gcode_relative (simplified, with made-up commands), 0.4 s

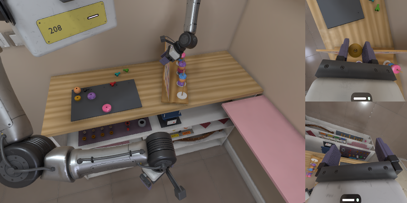R 506 -42 1082, 0 0 -100, 0 -100 0, 94. L 85 417 1088, -54 -39 -74, -58 81 0, 37. Base. Camera 630 -195 1679, -46 45 -76, 69 73 1

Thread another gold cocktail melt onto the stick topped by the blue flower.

T2 G91 G1 X44.2 Y88.9 Z-40.8 A-0.1 B-0.1 C5.0 S33.9
